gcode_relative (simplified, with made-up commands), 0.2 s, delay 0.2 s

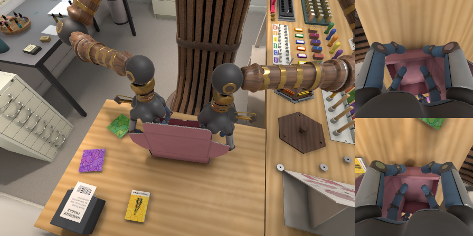R 564 -112 91, 15 0 -99, -74 67 -11, 71, tips 0 -42 178, 40 0 178, -1 48 177, -40 2 178. L 550 130 91, 15 1 -99, 67 74 11, 73, tips 0 46 178, 45 1 177, -2 -46 177, -41 -1 177. Base. Camera 863 108 728, -50 -18 -85, -26 96 -5

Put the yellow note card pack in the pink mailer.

T1 G91 G1 X-5.1 Y-11.5 Z5.3 A-0.3 B3.2 C-1.0 S83.4
T1 M100 (middle) 0.7 -1.5 -0.4
T1 M100 (ring) 1.1 0.2 -0.1
T2 G91 G1 X-7.3 Y16.8 Z8.4 A-1.9 B0.5 C0.8 S76.3
T2 M100 (middle) 0.5 2.0 0.9
